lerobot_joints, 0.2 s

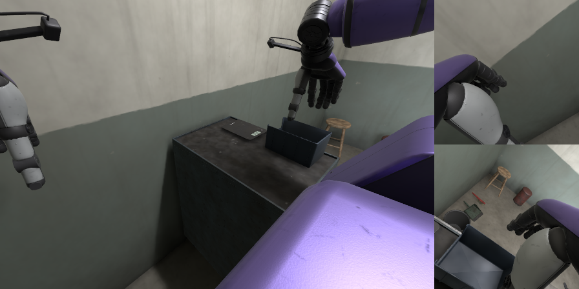R joints 34 134 -25 122 90 -86 103, 413 -849 223, 1 -1 -100, 0 -100 1, 168, tips 26 -24 213, 37 185 217, 7 189 216, -22 189 210, -48 182 179. L joints 118 18 -81 107 79 -98 87, 663 -4 255, 0 0 -100, -100 0 0, 168, tips 26 19 216, 37 -182 218, 7 -183 219, -22 -184 213, -49 -181 180. Torso joints 398. Camera 125 -63 497, 61 -60 -51, -69 -72 1
{"right_j1.pos": 33.6, "right_j2.pos": 133.6, "right_j3.pos": -25.2, "right_j4.pos": 121.7, "right_j5.pos": 90.2, "right_j6.pos": -85.8, "right_j7.pos": 103.0, "right_grip.pos": 100, "right_thumb_x.pos": 26.3, "right_thumb_y.pos": -24.0, "right_thumb_z.pos": 213.1, "right_index_x.pos": 36.8, "right_index_y.pos": 184.8, "right_index_z.pos": 217.3, "right_middle_x.pos": 6.8, "right_middle_y.pos": 188.6, "right_middle_z.pos": 216.3, "right_ring_x.pos": -21.9, "right_ring_y.pos": 189.5, "right_ring_z.pos": 209.8, "right_little_x.pos": -48.4, "right_little_y.pos": 182.1, "right_little_z.pos": 179.1, "left_j1.pos": 118.4, "left_j2.pos": 18.4, "left_j3.pos": -80.9, "left_j4.pos": 107.0, "left_j5.pos": 79.0, "left_j6.pos": -98.3, "left_j7.pos": 86.8, "left_grip.pos": 100, "left_thumb_x.pos": 26.4, "left_thumb_y.pos": 18.5, "left_thumb_z.pos": 216.2, "left_index_x.pos": 36.8, "left_index_y.pos": -182.4, "left_index_z.pos": 218.3, "left_middle_x.pos": 7.0, "left_middle_y.pos": -183.0, "left_middle_z.pos": 219.2, "left_ring_x.pos": -21.9, "left_ring_y.pos": -183.9, "left_ring_z.pos": 212.8, "left_little_x.pos": -49.0, "left_little_y.pos": -180.8, "left_little_z.pos": 180.0, "t1.pos": 397.9}

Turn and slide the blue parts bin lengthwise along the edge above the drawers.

{"right_j1.pos": 38.0, "right_j2.pos": 133.2, "right_j3.pos": -22.2, "right_j4.pos": 123.6, "right_j5.pos": 92.9, "right_j6.pos": -92.1, "right_j7.pos": 101.9, "right_grip.pos": 100, "right_thumb_x.pos": 26.5, "right_thumb_y.pos": -24.4, "right_thumb_z.pos": 213.0, "right_index_x.pos": 37.1, "right_index_y.pos": 192.7, "right_index_z.pos": 213.5, "right_middle_x.pos": 6.9, "right_middle_y.pos": 188.5, "right_middle_z.pos": 216.2, "right_ring_x.pos": -21.8, "right_ring_y.pos": 189.3, "right_ring_z.pos": 209.5, "right_little_x.pos": -48.9, "right_little_y.pos": 186.1, "right_little_z.pos": 176.3, "left_j1.pos": 118.4, "left_j2.pos": 18.3, "left_j3.pos": -81.0, "left_j4.pos": 107.0, "left_j5.pos": 78.9, "left_j6.pos": -98.3, "left_j7.pos": 86.9, "left_grip.pos": 100, "left_thumb_x.pos": 26.4, "left_thumb_y.pos": 18.5, "left_thumb_z.pos": 216.2, "left_index_x.pos": 36.8, "left_index_y.pos": -182.4, "left_index_z.pos": 218.3, "left_middle_x.pos": 7.0, "left_middle_y.pos": -183.0, "left_middle_z.pos": 219.2, "left_ring_x.pos": -21.9, "left_ring_y.pos": -183.9, "left_ring_z.pos": 212.8, "left_little_x.pos": -49.0, "left_little_y.pos": -180.8, "left_little_z.pos": 180.0, "t1.pos": 398.2}
